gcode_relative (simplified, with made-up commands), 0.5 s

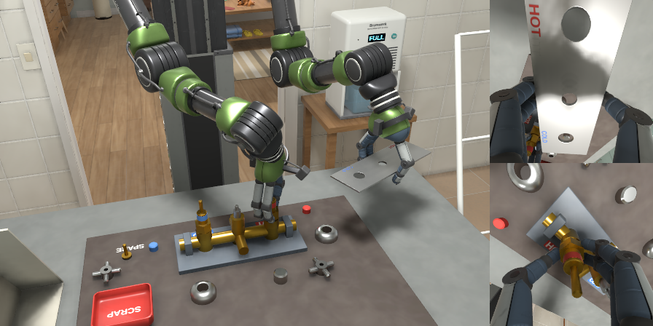R 574 72 93, 5 -4 -100, 79 -62 6, 25, tips 0 -22 144, 12 22 146, -12 19 146. L 576 328 153, -1 0 -100, 92 40 -1, 56, tips 0 38 145, 12 -35 146, -12 -35 146. Base. Camera 1346 -131 693, -84 17 -51, 22 98 -4

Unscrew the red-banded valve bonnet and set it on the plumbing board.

T1 G91 G1 X-0.1 Y0.1 Z-0.3 A0.4 B0.3 C10.1 S33.7
T1 M100 (thumb) 0.0 -18.1 3.9
T1 M100 (index) 0.0 15.8 3.3
T1 M100 (middle) 0.0 14.9 3.0
T2 G91 G1 X0.0 Y0.0 Z0.0 A0.0 B0.0 C0.0 S40.9
